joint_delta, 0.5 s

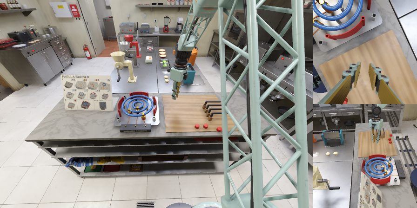R joints -2 36 103 2 41 -55, 793 38 158, 1 3 -100, 83 -56 -1, 28. Torso joints 169. Camera 64 207 726, 75 -2 -67, -3 -100 0

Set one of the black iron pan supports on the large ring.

R595505487489512254500
